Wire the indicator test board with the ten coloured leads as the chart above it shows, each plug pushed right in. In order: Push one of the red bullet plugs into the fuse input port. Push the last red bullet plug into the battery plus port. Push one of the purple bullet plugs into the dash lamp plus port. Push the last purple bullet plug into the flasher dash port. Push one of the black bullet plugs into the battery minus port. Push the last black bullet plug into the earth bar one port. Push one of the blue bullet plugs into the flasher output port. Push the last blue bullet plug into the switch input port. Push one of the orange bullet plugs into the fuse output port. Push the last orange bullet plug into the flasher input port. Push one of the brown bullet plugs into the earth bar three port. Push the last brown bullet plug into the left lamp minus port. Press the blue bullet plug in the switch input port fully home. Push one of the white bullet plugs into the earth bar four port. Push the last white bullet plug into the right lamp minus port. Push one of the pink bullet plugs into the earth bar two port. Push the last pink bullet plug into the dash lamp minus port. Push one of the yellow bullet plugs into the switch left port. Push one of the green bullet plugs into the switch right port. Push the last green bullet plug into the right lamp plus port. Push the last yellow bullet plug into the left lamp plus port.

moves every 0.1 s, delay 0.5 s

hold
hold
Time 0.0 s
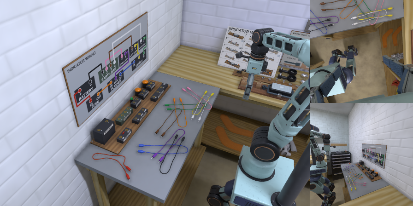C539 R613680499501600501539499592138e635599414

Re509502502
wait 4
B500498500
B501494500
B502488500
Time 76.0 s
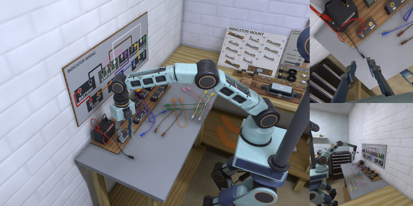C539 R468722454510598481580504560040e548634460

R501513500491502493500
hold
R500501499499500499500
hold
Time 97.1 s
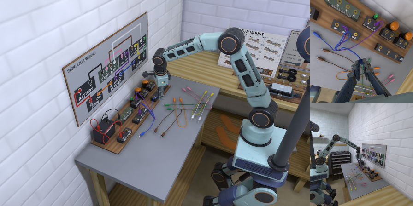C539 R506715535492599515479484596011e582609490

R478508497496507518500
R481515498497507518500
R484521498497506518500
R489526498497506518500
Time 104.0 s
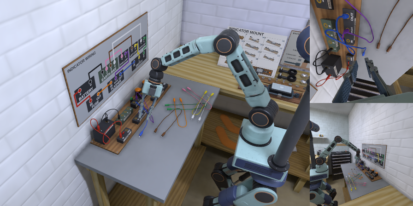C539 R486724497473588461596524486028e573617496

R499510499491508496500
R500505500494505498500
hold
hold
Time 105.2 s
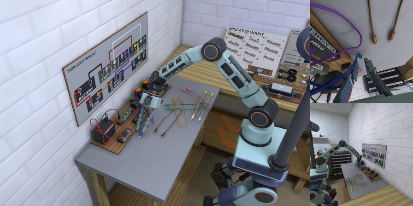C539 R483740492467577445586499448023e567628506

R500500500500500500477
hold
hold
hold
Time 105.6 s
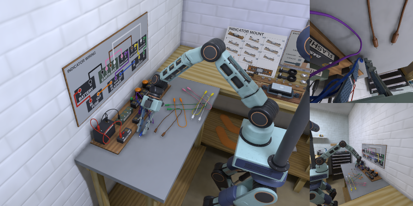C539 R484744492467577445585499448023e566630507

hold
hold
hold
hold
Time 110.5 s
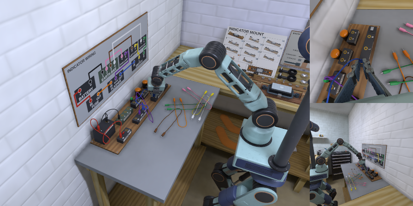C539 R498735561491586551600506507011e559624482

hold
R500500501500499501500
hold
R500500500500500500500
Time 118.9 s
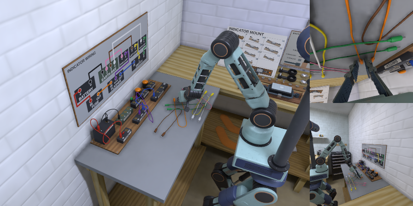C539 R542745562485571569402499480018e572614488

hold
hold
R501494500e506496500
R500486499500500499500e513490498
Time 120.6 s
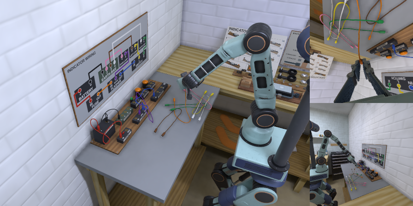C539 R541702549498559580410533473011e599598469

R493453474508496488500
R492453473508497488500
R491454473508497488500
R490454473508496488500
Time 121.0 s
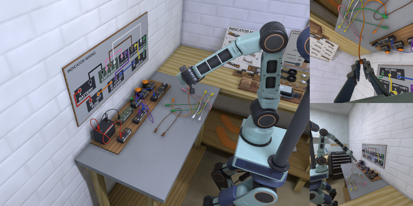C539 R540681539502551586418550472011e609595465

R491454473508496489500
R491455473508497489500
R491455472508497489500
R491455472508496488500
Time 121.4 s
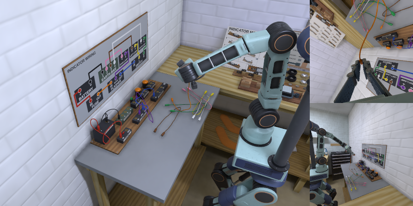C539 R537661527505541591430567474011e613595463

R492456474508496488500
R493461477508496489500
R493468481508496490500
R495478486507497491500
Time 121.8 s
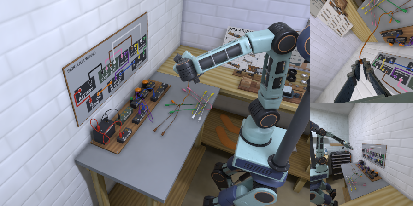C539 R534642515506530595443580478011e613595461

R497487492505498493500
R499494497
hold
R500500500
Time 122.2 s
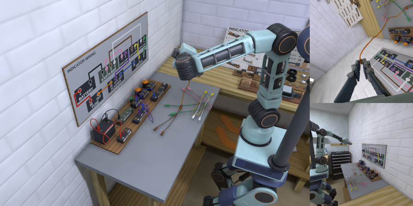C539 R531625504504519598459590485011e611595460

hold
hold
hold
hold
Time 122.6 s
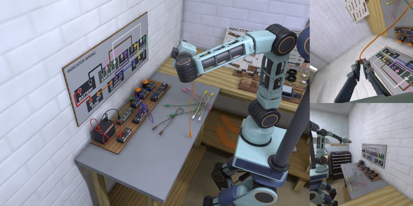C539 R531621502503514599465593488011e610595460

hold
hold
hold
hold
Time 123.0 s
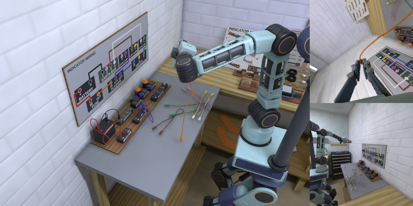C539 R531621502503514599465593488011e610595460

hold
hold
hold
hold
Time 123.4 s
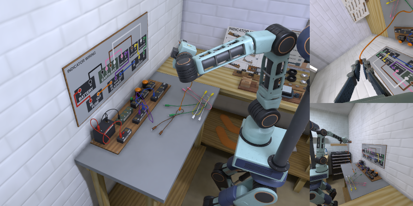C539 R531621502503514599465593488011e610595460

hold
hold
hold
hold
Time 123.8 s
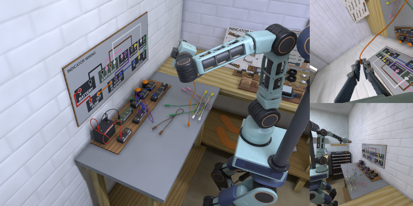C539 R531621502503514599465593488011e610595460

hold
hold
hold
hold
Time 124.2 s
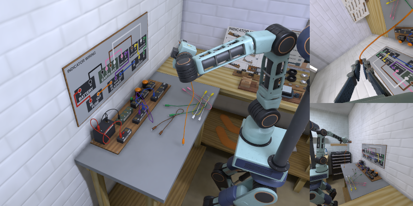C539 R531621502503514599465593488011e610595460

hold
hold
hold
hold
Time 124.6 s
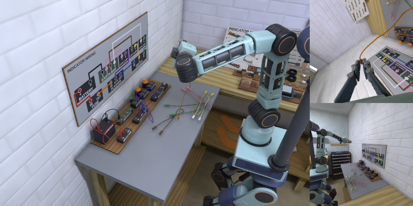C539 R531621502503514599465593488011e610595460

hold
hold
hold
hold
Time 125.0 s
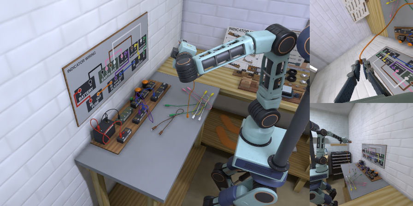C539 R531621502503514599465593488011e610595460

hold
hold
hold
hold
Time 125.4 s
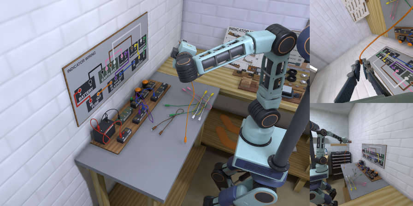C539 R531621502503514599465593488011e610595460

hold
hold
hold
hold
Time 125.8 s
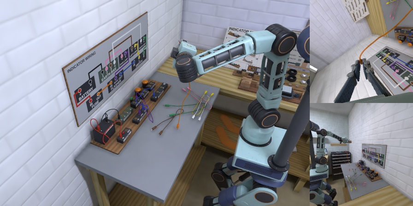C539 R531621502503514599465593488011e610595460

hold
hold
hold
hold
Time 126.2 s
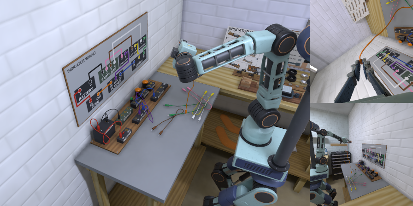C539 R531621502503514599465593488011e610595460

hold
hold
R496500495
R492501488500500499500
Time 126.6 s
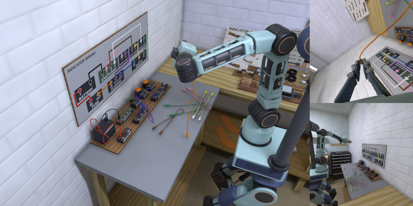C539 R531621502503514599465593488011e610595460

R485504476499497494500
R479507466498494490500
R474510459497492487500
R472513456496491485500
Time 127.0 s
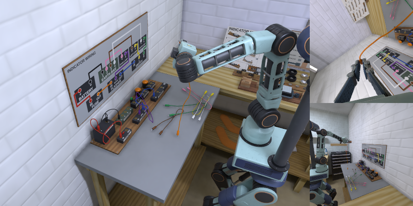C539 R530621501503514599464593488011e609595459

R472513455496491484500
R473513456496491484500e474511481
R472514455496491484500
R472514455496491484500
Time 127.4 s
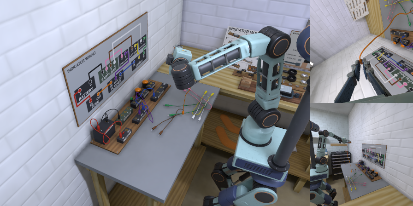C539 R520625485497518598481597482011e601597456

R472514457496491485500e476516475
R472515458496491485500e480518469
R470521462497490485500e479520473
R469528472497490485500e477520482
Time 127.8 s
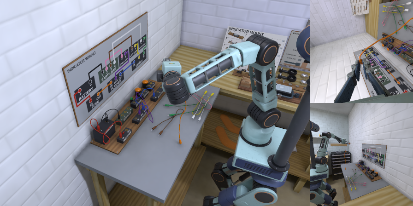C539 R509631466490525596508597475011e589602448

R471536491496491485500
R475542507496491485500
R479545520496491484500
R482544525495491485500
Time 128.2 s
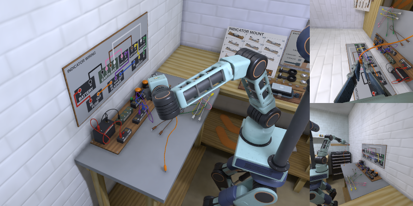C539 R498637450485533593530591473011e579610436

R483544527494491484500
R484543527495491484500
R483544527495491484500
R483543526496491485500
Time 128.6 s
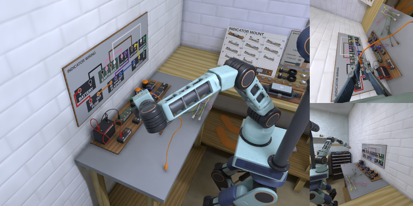C539 R487655451483541590554580474011e571615437

R483542526496491485500
R484542526495491485500
R484543526495491485500
R483543526496491485500
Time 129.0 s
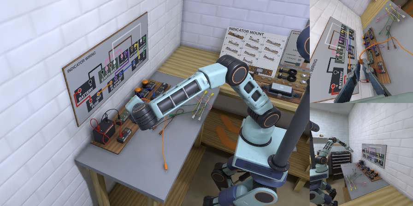C539 R479674462483551584575562478011e566617444

R483544525496491485500
R485545523496491485500
R488547520496491485500
R490549516496491484500e481527510
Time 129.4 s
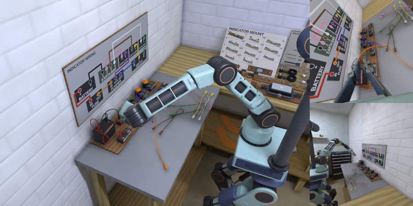C539 R472693473485560578590542485011e559622450

R492544511496491484500
R495536507496491486500
R498525504497494492500
R499515502
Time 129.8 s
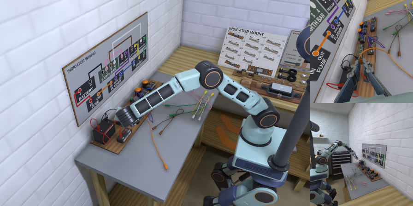C539 R465712483491567573598519495011e549633457

R500507500
R500502500
hold
hold
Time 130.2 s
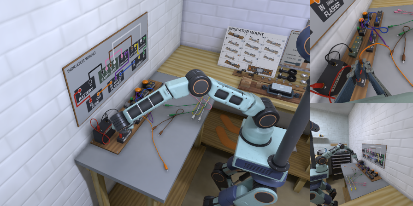C539 R463729487497573569600498507011e543643460

hold
hold
R500501499500500499500
R500503499
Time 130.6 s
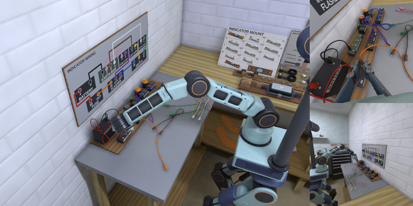C539 R463730487496573569600499507011e543643460

R500506499501501499500
R500506500
R500506500500500500500
R500506500
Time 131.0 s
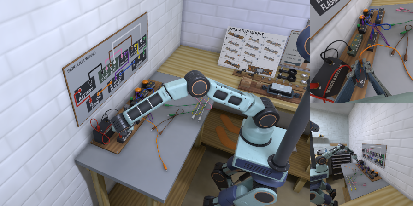C539 R463730487497573569600498507011e543644460

R499511499499500500500
R499517497498500500500
R498520495496500500500
R498520494495499500500
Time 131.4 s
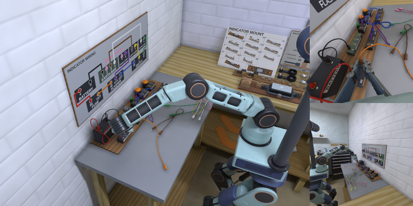C539 R463733487498572569600498506011e541646460

R498521494
R498520494
R499510497498499499500
R500501500500499499500
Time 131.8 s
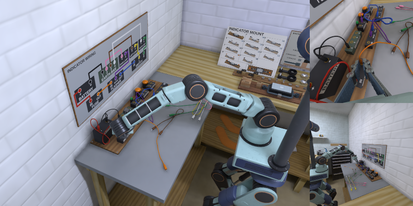C539 R463735487498572569600498505011e540648460

R500498501500499499500
hold
hold
R500499500500500500510
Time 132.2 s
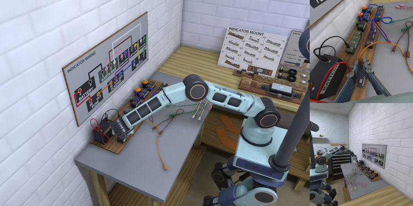C539 R463736487497572569600499505011e541648460

R500499500500500500509
R500497496
R500493492
R500483485
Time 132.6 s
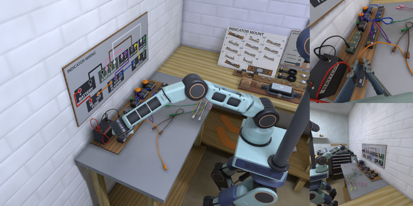C539 R463735487498572569600498506011e541647460

R500473481499500500500
R501464481493499498500
R502461484486498497508
R502457488483497497500
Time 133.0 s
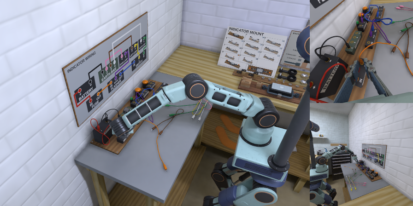C539 R463733484498572569600497506020e541646459

R504458488482497496500
R512467483482497496500e516477515
R522480478482497496500e520474515
R529496475482497496500
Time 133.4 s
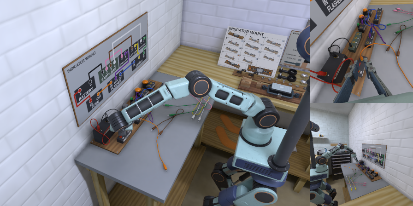C539 R463720477498579561600496508020e545639460

R531508476482498496500
R531515477482498496500
R531517478482498496500e516490531
R532518478482497496500e513497538
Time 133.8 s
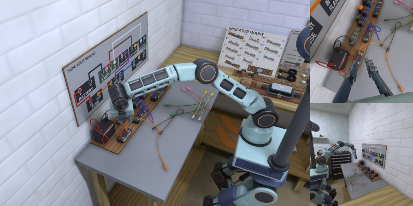C539 R469705470500592538599494515028e552629467

R532518478481497496500e512502541
R532518477481497496500e510508542
R531519477481498495500e507514544
R530522478481498495500e504522547
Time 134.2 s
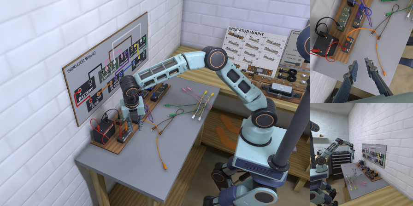C539 R484711459505599510597493521028e560621478

R529523480482497496500e503529548
R528526481482497496500e501539549
R526528482481497496500e499548548
R521527485481497496500e499556545
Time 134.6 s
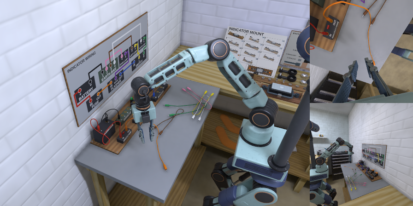C539 R496718450510599487596494527028e565623496

R516524489482497496500e500557538
R510518493486498497500
R506512496490499498500
R503505498494499499500
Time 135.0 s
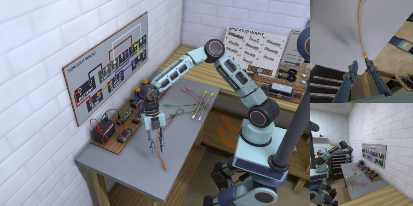C539 R509730441518589459594497533028e566639516

R501502500
hold
hold
R500508501501502499495
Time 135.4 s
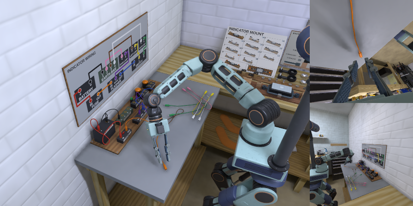C539 R513736439522580444593500536028e566657528

R499516502501504499500
R499518502
R500514501
R500509500
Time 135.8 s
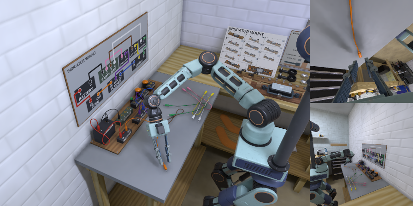C539 R513736439522579443593500536028e567658528

R500506499
hold
hold
R500501500501500500477
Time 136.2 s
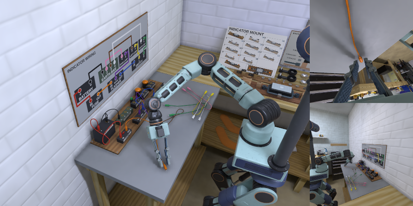C539 R513743439521579442594499533023e566661529

hold
hold
hold
hold
